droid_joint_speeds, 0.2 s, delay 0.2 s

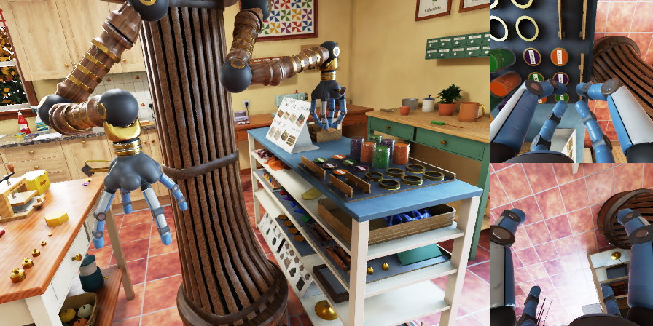R joints -62 -48 69 123 45 -98 -80, 376 -508 154, 0 0 -100, 0 100 0, 195, tips 0 -110 179, 109 0 179, 0 109 179, -109 0 179. L joints -64 58 116 141 -51 -100 25, 374 321 234, 0 0 -100, 28 -96 0, 30, tips 0 25 179, 25 0 178, 0 -25 179, -25 0 178. Torso joints 642. Base. Camera 1030 -733 505, -71 62 -33, 68 73 -9

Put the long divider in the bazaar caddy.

[0.00, 0.00, 0.00, 0.01, 0.00, 0.00, 0.00, 0.00, 0.000, 0.000, 0.000, 0.000, 0.000, 0.000, 0.000, 0.000, 0.000, 0.000, 0.000, 0.000, -0.03, 0.14, 0.28, 0.01, 0.13, 0.25, -0.09, 0.85, 0.000, 0.000, 0.000, 0.000, 0.000, 0.000, 0.000, 0.000, 0.000, 0.000, 0.000, 0.000, -0.001, 0.000, 0.000, 0.00]
